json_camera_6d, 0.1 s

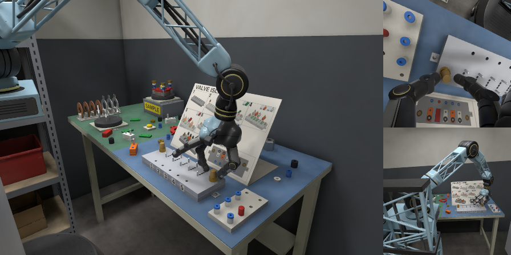R 68 128 727, -13 90 42, -84 -33 43, 26, tips 0 -26 176, 30 125 157, 0 24 178, -30 125 157. Base. Camera 443, 0 -94 -35
{"arm": {"position": [0.068, 0.128, 0.727], "rotation": [-0.526, 0.297, -0.797, -0.840, -0.328, 0.432], "gripper": 0.026, "thumb": [0.000, -0.026, 0.176], "index": [0.030, 0.125, 0.157], "middle": [0.000, 0.024, 0.178], "ring": [-0.030, 0.125, 0.157]}, "base": [0.000, 0.000, 0.000]}

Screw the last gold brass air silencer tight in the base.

{"arm": {"position": [0.069, 0.132, 0.729], "rotation": [-0.418, 0.316, -0.851, -0.897, -0.292, 0.332], "gripper": 0.026, "thumb": [0.000, -0.025, 0.176], "index": [0.030, 0.124, 0.157], "middle": [0.000, 0.024, 0.179], "ring": [-0.030, 0.125, 0.157]}, "base": [0.000, 0.000, 0.000]}
